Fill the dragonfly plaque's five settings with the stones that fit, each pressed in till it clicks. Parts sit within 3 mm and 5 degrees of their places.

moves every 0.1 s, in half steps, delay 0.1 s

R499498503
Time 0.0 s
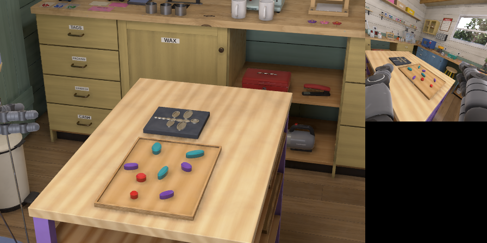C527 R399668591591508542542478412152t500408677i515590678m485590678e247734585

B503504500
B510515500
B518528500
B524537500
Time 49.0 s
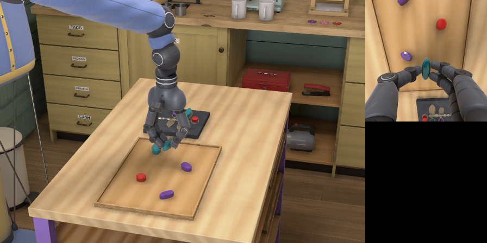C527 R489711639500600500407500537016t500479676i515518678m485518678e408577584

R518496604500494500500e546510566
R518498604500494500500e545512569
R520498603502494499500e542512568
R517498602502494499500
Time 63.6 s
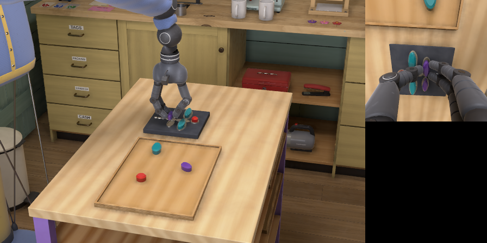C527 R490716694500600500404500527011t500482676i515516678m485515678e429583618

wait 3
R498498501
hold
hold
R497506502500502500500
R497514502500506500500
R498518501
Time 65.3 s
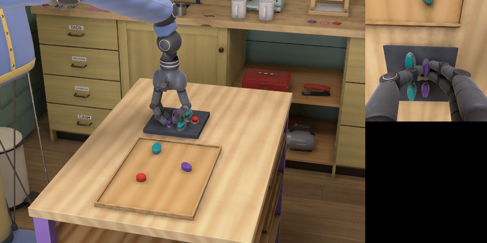C527 R490722694500600500404500530011t500482676i515516679m485516678e430587618

Rt500496500i500503500m500503500
Rm500502500
hold
Rt500495502
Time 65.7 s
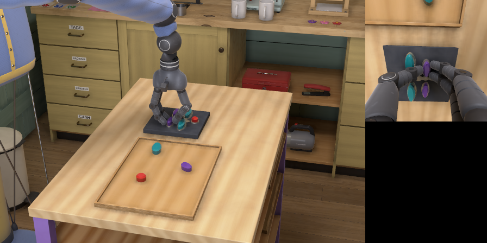C527 R490722694500600500404500529014t500482675i515519679m485519678e430587618

Rt500494502
Rt500493502
hold
Rt500492503
hold
R500498500t500491503
R502486499
R500472500498500501500t500491503e497480502
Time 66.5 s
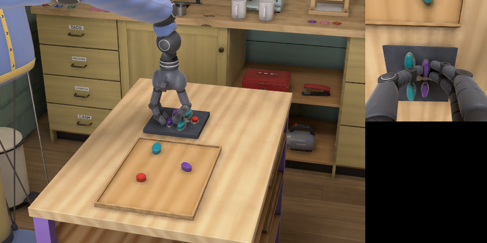C527 R490722694500600500404500529016t500481676i515520679m485519678e430587618

R497468502501500504500e497476507
R489472505503500508500t500498501i500501500e497488499
R477484506502500510500t500504499m500501500
R471496508504500512500t500506498
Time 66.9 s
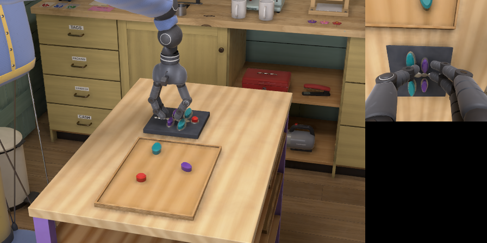C527 R489716694497600501405497530024t500472678i515520679m485519678e429583618

R480506506
R492512503
R498516501
R498520501
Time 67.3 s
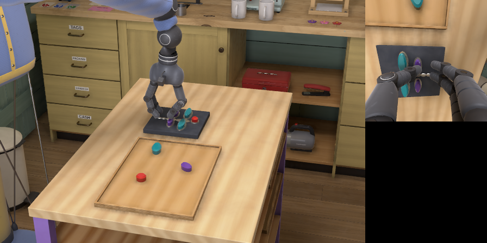C527 R485717695492600503405492529019t500479676i515521679m485520678e429585617

R497528502
R495532503499500503500t500498502
R492532503
Rt500495504
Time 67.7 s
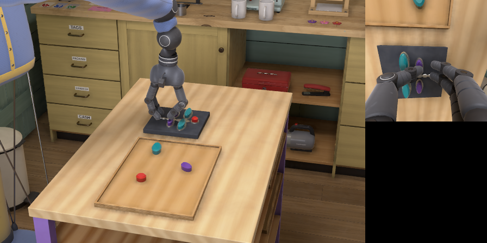C527 R486718695494600502405494530016t500482674i515521679m485520678e429586618

Rt500494505
Rt500493505
R491526504t500486506i500505500m500505500
R490502502t500475505i500513499m500514500
R490478502t500462504i500521499m500521500
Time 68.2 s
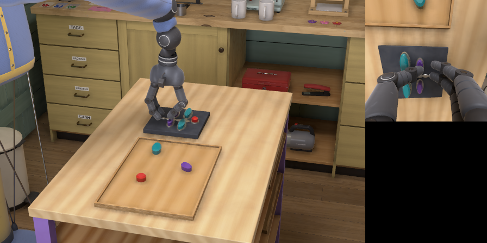C527 R486718695495600502405494530016t500482674i515521679m485521678e429585618

R494464502501500502500t500452500i500525500m500526500
R492456503503500493500t500476498i500524500m500524500
R487458502503500486500t500494498
R482460498502500479500t500505500e473468458
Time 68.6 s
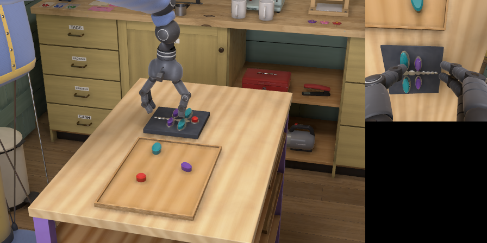C527 R485712695495600503405495529088t500437677i515547678m485547679e427582615

R481460496502500472500t500505500
R477462499504502468500t500503500
R474464498506502467500
R476470497506500467500
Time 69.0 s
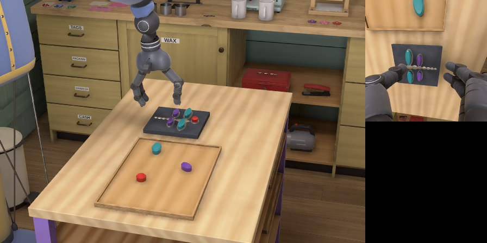C527 R481704694516599504406514530091t500442677i515555678m485555678e420574605

R477472499506500467500
R476474500504500468500
R477476502503500466500e478492469
R477476499505502465500e480496470
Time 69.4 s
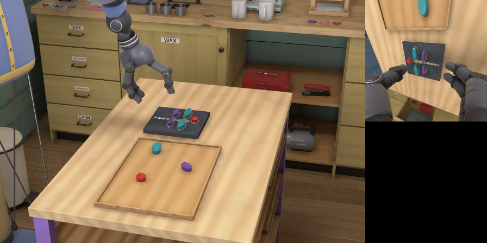C527 R477697694540591508412536531090t500443677i515555678m485555678e414571595

R477478499505502465500
R477482499504500468500
R480484499504500471500
R483484500503500473500
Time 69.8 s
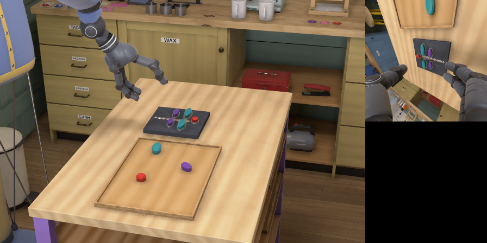C527 R472692693562578510424556533090t500443677i515555678m485555678e410571590

R487488502502500479500
R490492502501502484500
R492494503500502490500
R495496503501500494500
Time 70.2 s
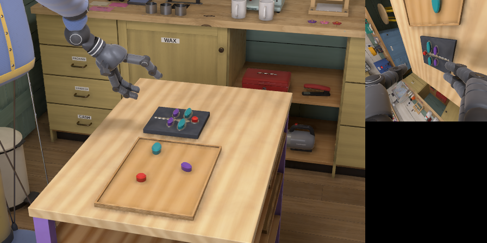C527 R470690692574566512434567534090t500443677i515555678m485555678e410574588

hold
hold
hold
hold
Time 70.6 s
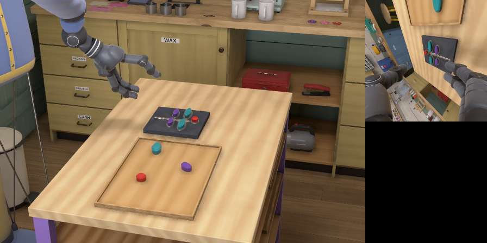C527 R469689692576564512436569535090t500443677i515555678m485555678e410575588

R501498504
R502500506
hold
R498498504
hold
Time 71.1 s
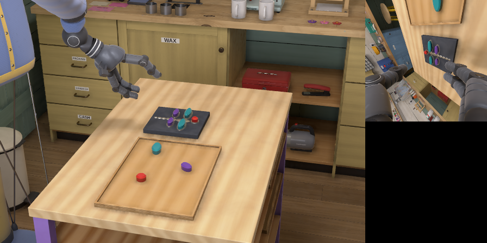C527 R470690693576564512436569535090t500443677i515555678m485555678e411575588

hold
hold
hold
hold
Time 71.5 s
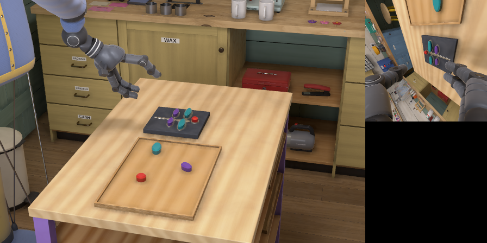C527 R469689693576564512436569535090t500443677i515555678m485555678e411575588

hold
hold
hold
hold
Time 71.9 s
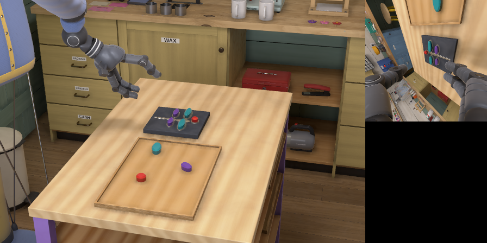C527 R469689693576564512436569535090t500443677i515555678m485555678e411575588

done
